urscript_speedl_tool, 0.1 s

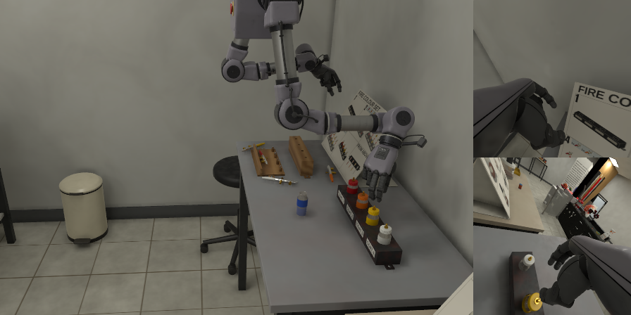R 433 656 1193, 0 100 1, -60 1 -80, 44, tips 15 17 124, 23 76 125, 5 77 126, -11 40 66, -27 37 59. L 438 573 1961, 38 88 -27, -58 0 -81, 28, tips 15 -17 125, 23 -76 126, 5 -43 74, -11 -40 66, -27 -38 59. Base. Camera 826, 1 42 91, 100 -1 0

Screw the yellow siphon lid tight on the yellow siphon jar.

speedl(in_tool([0.000, 0.000, 0.000, 0.00, 0.00, 0.00]), a=5) # right
rq_move(136) # right
set_thumb([0.000, 0.000, 0.000]) # right
set_index([0.000, 0.000, 0.000]) # right
set_middle([0.000, 0.000, 0.000]) # right
set_ring([0.000, 0.000, 0.000]) # right
set_little([0.000, 0.000, 0.000]) # right
speedl(in_tool([0.000, 0.000, 0.000, 0.00, 0.00, 0.00]), a=5) # left
rq_move(181) # left
set_thumb([0.000, 0.000, 0.000]) # left
set_index([0.000, 0.000, 0.000]) # left
set_middle([0.000, 0.000, 0.000]) # left
set_ring([0.000, 0.000, 0.000]) # left
set_little([0.000, 0.000, 0.000]) # left
set_base([0.000, 0.000, 0.00])
